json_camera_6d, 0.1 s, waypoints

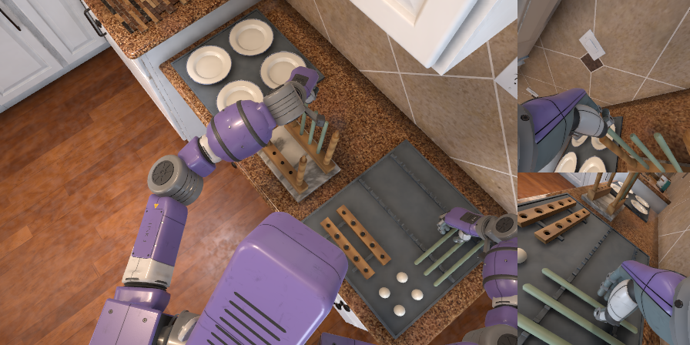R 562 180 1035, 20 50 84, -58 -63 52, 22, tips 15 28 125, 23 66 126, 6 65 125, -10 40 66. L 126 -202 935, 11 16 98, -36 93 -11, 0, tips 35 -65 102, 20 -42 63, 6 -40 65, -10 -38 59. Base. Camera 1118, -5 -33 -94
{"right": {"position": [0.562, 0.180, 1.035], "rotation": [-0.790, 0.591, -0.163, -0.579, -0.631, 0.516], "gripper": 0.022, "thumb": [0.015, 0.028, 0.125], "index": [0.023, 0.066, 0.126], "middle": [0.006, 0.065, 0.125], "ring": [-0.010, 0.040, 0.066]}, "left": {"position": [0.126, -0.202, 0.935], "rotation": [0.928, 0.336, -0.163, -0.356, 0.928, -0.109], "gripper": 0.000, "thumb": [0.035, -0.065, 0.102], "index": [0.020, -0.042, 0.063], "middle": [0.006, -0.040, 0.065], "ring": [-0.010, -0.038, 0.059]}, "base": [0.000, 0.000, 0.000]}

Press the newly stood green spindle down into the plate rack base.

{"right": {"position": [0.563, 0.181, 1.035], "rotation": [-0.792, 0.590, -0.158, -0.574, -0.630, 0.523], "gripper": 0.022, "thumb": [0.015, 0.028, 0.125], "index": [0.023, 0.066, 0.126], "middle": [0.006, 0.064, 0.125], "ring": [-0.010, 0.041, 0.066]}, "left": {"position": [0.126, -0.202, 0.935], "rotation": [0.923, 0.344, -0.174, -0.364, 0.926, -0.099], "gripper": 0.000, "thumb": [0.034, -0.066, 0.101], "index": [0.020, -0.041, 0.064], "middle": [0.005, -0.040, 0.065], "ring": [-0.010, -0.037, 0.059]}, "base": [0.000, 0.000, 0.000]}
